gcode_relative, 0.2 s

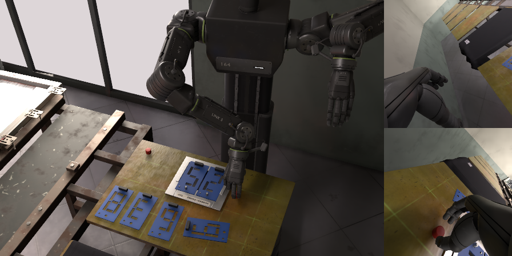R 473 41 33, 0 0 -100, 100 -4 0, 31, tips 12 18 104, 19 61 105, 5 61 105, -8 33 55, -18 32 50. L 447 280 394, 0 0 -100, -100 0 0, 81, tips 13 10 103, 18 -89 104, 3 -90 105, -11 -90 102, -24 -88 86. Base. Camera 1451 146 1221, -71 -18 -68, -22 98 -4

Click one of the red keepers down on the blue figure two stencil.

T1 G91 G1 X0.0 Y-0.1 Z-9.1 A0.0 B0.0 C0.0 S25.3
T1 M100 (thumb) -0.1 4.2 0.0
T1 M100 (index) 0.0 -3.4 0.0
T1 M100 (middle) 0.0 -2.9 0.0
